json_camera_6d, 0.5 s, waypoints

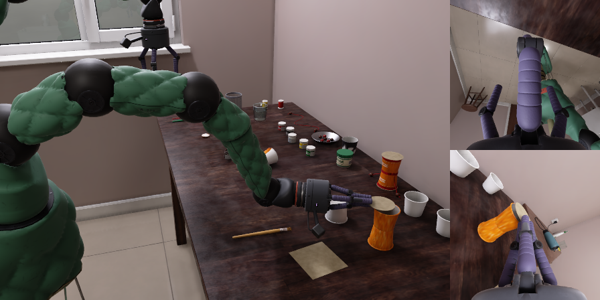R 345 124 903, 97 7 -21, -2 -91 -42, 4. L -207 -232 1166, 2 91 42, 86 19 -47, 102. Camera 624, -3 -91 -42
{"right": {"position": [0.345, 0.124, 0.903], "rotation": [0.225, -0.417, 0.881, -0.024, -0.906, -0.422], "gripper": 0.004}, "left": {"position": [-0.207, -0.232, 1.166], "rotation": [0.505, -0.375, 0.778, 0.863, 0.194, -0.467], "gripper": 0.102}}

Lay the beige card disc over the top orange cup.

{"right": {"position": [0.347, 0.124, 0.904], "rotation": [0.224, -0.417, 0.881, -0.023, -0.906, -0.423], "gripper": 0.001}, "left": {"position": [-0.207, -0.232, 1.166], "rotation": [0.504, -0.376, 0.777, 0.863, 0.193, -0.467], "gripper": 0.102}}
